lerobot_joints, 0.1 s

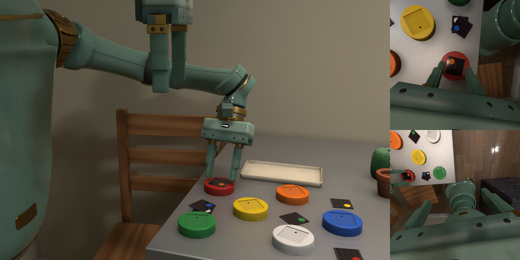R joints 129 14 -91 99 -98 111 -130, 412 -1 286, 0 0 -100, 0 -100 0, 110. L joints 67 60 -64 102 124 -97 139, 466 263 36, -12 -38 -92, -96 29 0, 47. Torso joints 253. Camera 528 -531 357, -14 95 -27, 99 15 0
{"right_j1.pos": 129.4, "right_j2.pos": 13.5, "right_j3.pos": -91.1, "right_j4.pos": 99.4, "right_j5.pos": -98.1, "right_j6.pos": 110.9, "right_j7.pos": -130.1, "right_grip.pos": 100, "left_j1.pos": 67.1, "left_j2.pos": 59.7, "left_j3.pos": -63.9, "left_j4.pos": 101.9, "left_j5.pos": 124.3, "left_j6.pos": -97.2, "left_j7.pos": 139.1, "left_grip.pos": 42, "t1.pos": 253.1}

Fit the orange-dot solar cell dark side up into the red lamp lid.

{"right_j1.pos": 129.4, "right_j2.pos": 13.5, "right_j3.pos": -91.1, "right_j4.pos": 99.4, "right_j5.pos": -98.1, "right_j6.pos": 110.9, "right_j7.pos": -130.1, "right_grip.pos": 100, "left_j1.pos": 67.5, "left_j2.pos": 59.3, "left_j3.pos": -64.3, "left_j4.pos": 103.3, "left_j5.pos": 124.0, "left_j6.pos": -97.0, "left_j7.pos": 140.9, "left_grip.pos": 42, "t1.pos": 253.2}
